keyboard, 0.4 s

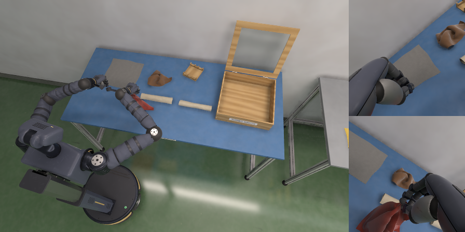R -338 1254 854, 0 99 15, 32 -14 94, 0, tips 15 45 122, 23 55 125, 3 53 124, -12 49 122, -27 51 109. L -531 1254 919, 9 99 11, -31 14 -94, 0, tips 22 -50 121, 16 -56 127, 5 -45 122, -12 -51 122, -28 -53 109. Base. Camera 2341, -3 88 47, 100 4 0

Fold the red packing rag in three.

R> d1 s1 L> d1 s1 B 1 0 4.4
